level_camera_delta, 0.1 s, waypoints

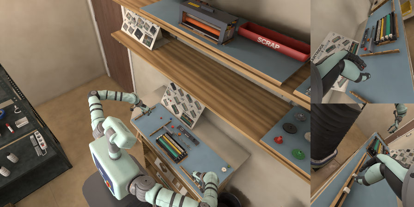R 236 1359 514, 1 100 0, -63 0 78, 9, tips 13 24 105, 13 55 106, 5 37 62. L -111 1267 1023, 1 100 0, -99 1 11, 18, tips 13 -24 105, 18 -55 105, 3 -54 105. Base. Camera 1418, -2 74 67, 100 3 0

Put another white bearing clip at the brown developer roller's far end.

R500509500500500500501t500500500i500500500m500500500 L500500501500499499501t500501500m500500499 B500499500
